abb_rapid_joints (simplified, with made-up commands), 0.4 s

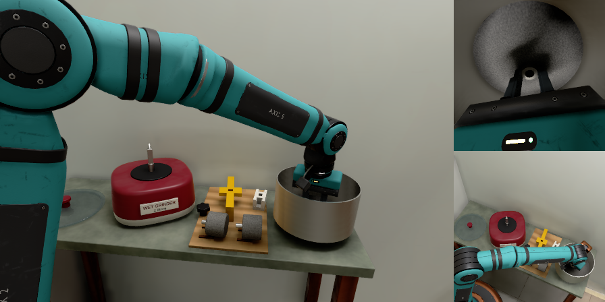R joints 41 10 104 6 58 -33, 605 -445 56, 16 -2 -99, 18 98 1, 31. Camera -68 -393 460, 90 26 -35, 28 -96 1
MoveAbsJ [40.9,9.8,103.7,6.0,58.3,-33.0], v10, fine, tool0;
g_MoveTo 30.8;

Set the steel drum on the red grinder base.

MoveAbsJ [38.2,5.5,103.5,5.4,62.2,-29.7], v150, fine, tool0;
g_MoveTo 20.7;
